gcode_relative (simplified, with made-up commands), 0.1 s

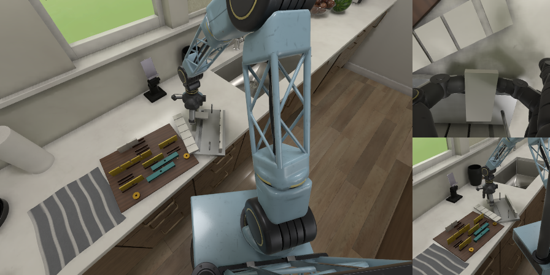R 634 195 960, 1 0 -100, 99 -17 1, 39, tips 0 -33 157, 30 99 175, 0 29 160, -30 100 175. Camera 11 196 1677, 55 -6 -83, -11 -99 0

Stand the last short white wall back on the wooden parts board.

G91 G1 X-1.3 Y-0.8 Z9.6 A-0.2 B0.0 C-0.5 S24.3
